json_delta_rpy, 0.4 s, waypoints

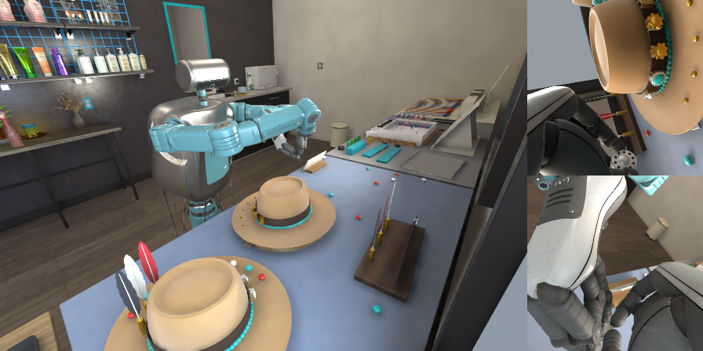R 565 -5 965, -7 -2 -100, -18 98 -1, 0, tips 17 37 106, 19 58 108, 6 45 63. L 552 -10 963, 75 19 -63, -26 96 -1, 10, tips 15 -28 124, 15 -62 126, 7 -44 64. Base. Camera 802 -886 1320, -38 82 -44, 92 39 -6

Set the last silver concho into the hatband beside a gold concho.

{"right": {"position": {"x": 0.0, "y": -0.3, "z": -0.1}, "grip": 0.07, "thumb": {"thumb_x": 0.1, "thumb_y": -4.8, "thumb_z": 0.0}, "index": {"index_x": -1.0, "index_y": 4.9, "index_z": -1.0}, "middle": {"middle_x": 0.0, "middle_y": -1.5, "middle_z": 6.1}}, "left": {"position": {"x": 0.0, "y": 0.1, "z": 0.1}, "grip": 0.00, "thumb": {"thumb_x": 1.2, "thumb_y": -16.0, "thumb_z": -4.3}, "index": {"index_x": 2.0, "index_y": 16.7, "index_z": -5.2}, "middle": {"middle_x": 0.0, "middle_y": -1.0, "middle_z": -1.8}}, "base": {"forward": 0.2, "left": 0.2, "turn_left": 0.0}}
